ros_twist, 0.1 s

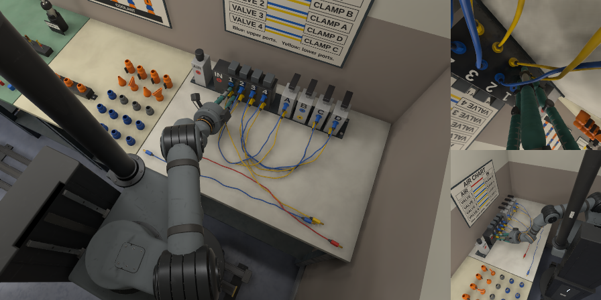R -9 634 51, -3 92 -39, 1 -39 -92, 27. Base. Camera 304 59 979, -22 35 -91, 90 43 -5

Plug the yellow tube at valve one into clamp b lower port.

twist: {linear: {x: 0.002, y: -0.032, z: 0.090}, angular: {x: 0.01, y: 0.01, z: -0.10}}
gripper: {position: 0.027}
cmd_vel: {linear: {x: 0.000, y: 0.000}, angular: {z: 0.00}}
